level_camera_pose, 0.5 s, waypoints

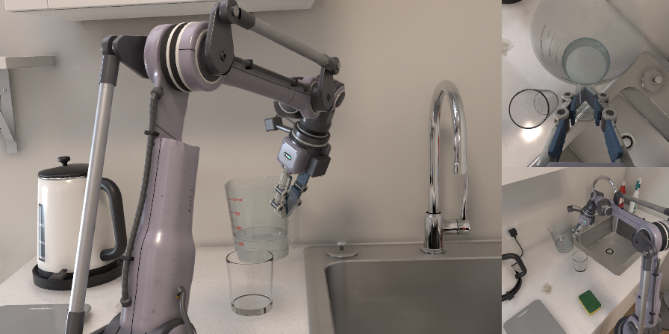R 47 282 1082, -30 89 34, 76 1 65, 14. Camera 430, -1 19 98, 100 5 0
R512571520470589534576501565014

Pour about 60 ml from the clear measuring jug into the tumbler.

R530561499479595524576500565000
